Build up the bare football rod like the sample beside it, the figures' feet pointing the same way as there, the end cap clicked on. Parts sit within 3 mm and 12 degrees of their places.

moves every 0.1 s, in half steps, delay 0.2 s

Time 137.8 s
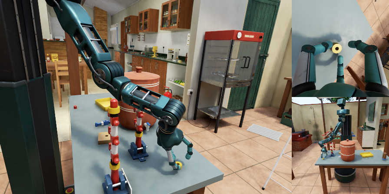C517 R535604392542591506557479420046t500469652i527516653m473516653e468523403

Rt500503500i496498499m504498499
Rt500506498i492495497m508495497
R500502500t500506498i493496497
Rt500504499i496498499m505497499
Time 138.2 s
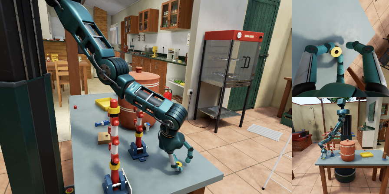C517 R536606392542591506557479420034t500474652i522512652m478513653e470521402

Rt500503499i500500501m503498499
Ri501501501
hold
R500498498
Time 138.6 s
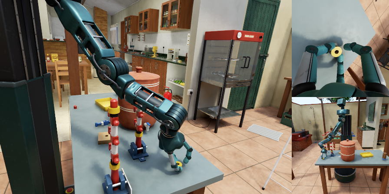C517 R536606393542591506557479420029t500475652i517510651m479512652e470521402

R495486497
R489468494498498500500
R483446485492492502500
R482430473486482503500
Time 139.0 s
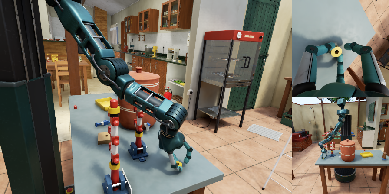C517 R536605392542591506557479420030t500475652i517510651m479512652e467524403

R497434456477468507500
R515448442470456512500
R526454438468450514500
R527456442469448516500
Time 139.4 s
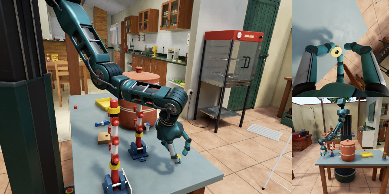C517 R533592385538592501570472434030t500475652i517510651m479512652e468523403

R521458449471448518500
R516458458475448519500
R510460469480446520500
R509460476481446520500
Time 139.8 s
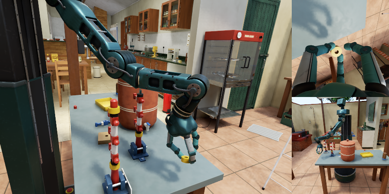C517 R538583373528596494591471470030t500475652i517510651m479512652e481510400

R506464480485446519500
R508464486488444521500
R502464491490444520500
R501464496494444520500
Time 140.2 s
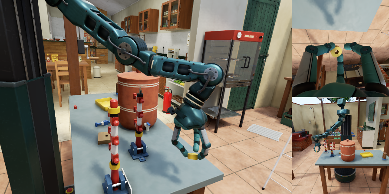C517 R539576368518598492598483510030t500475652i517510651m479512652e488500400

R500466498496444521500
R500464500498444521500
R500464500500444520500
R498464500502444520500
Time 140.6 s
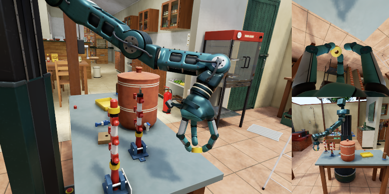C517 R540567367505600493585500553030t500475652i517510651m479512652e491498403

R500460502504444520500
R500458502506444519500
R500454502508442521500
R500452502508442521500
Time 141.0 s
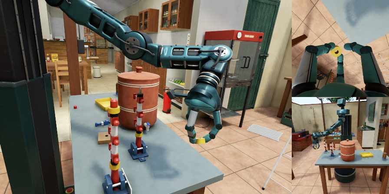C517 R539560367495600495561507579030t500475652i517510651m479512652e491500405

R502448502510444520500
R502444502512446520500
R502438502516446519500
R502436502518446521500
